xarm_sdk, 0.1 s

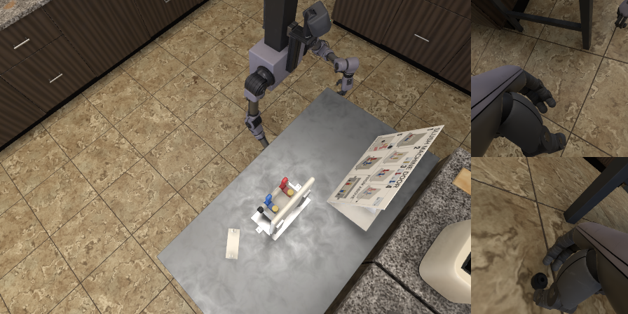R 239 -198 30, 0 0 -100, 59 81 0, 38, tips 15 21 125, 23 73 126, 5 74 126, -11 40 66, -27 38 59. L 295 335 489, -41 22 -89, -74 49 46, 40, tips 15 -19 125, 23 -74 125, 5 -74 125, -11 -40 66, -27 -38 60. Base. Camera 686 -939 2010, -34 26 -91, 72 69 -7
right.set_servo_cartesian([238.5, -198.1, 29.7, -179.9, 0.2, 144.2])
right.set_gripper_position(335)
right.move_thumb(15.2, 20.6, 124.7)
right.move_index(22.8, 73.2, 125.8)
right.move_middle(5.0, 73.6, 125.5)
right.move_ring(-11.3, 40.1, 65.7)
right.move_little(-27.1, 37.7, 59.4)
left.set_servo_cartesian([294.8, 335.1, 489.4, 152.6, -2.2, -122.4])
left.set_gripper_position(354)
left.move_thumb(15.3, -19.4, 124.5)
left.move_index(23.0, -74.4, 125.3)
left.move_middle(5.0, -74.4, 125.0)
left.move_ring(-11.3, -40.0, 66.1)
left.move_little(-27.0, -37.6, 60.1)
base.move(0.0, 0.0, 0.0)

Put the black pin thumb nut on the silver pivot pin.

right.set_servo_cartesian([237.1, -198.1, 17.7, -179.9, 0.1, 144.2])
right.set_gripper_position(286)
right.move_thumb(15.2, 24.6, 123.7)
right.move_index(22.8, 70.2, 124.8)
right.move_middle(5.0, 71.6, 124.5)
right.move_ring(-11.5, 40.4, 65.6)
right.move_little(-27.1, 37.6, 59.5)
left.set_servo_cartesian([294.1, 335.5, 489.2, 152.6, -2.3, -122.4])
left.set_gripper_position(352)
left.move_thumb(15.4, -19.1, 124.5)
left.move_index(22.9, -74.7, 125.3)
left.move_middle(5.0, -74.0, 125.2)
left.move_ring(-11.3, -40.2, 66.7)
left.move_little(-27.0, -38.4, 59.7)
base.move(0.0, -0.2, 0.0)
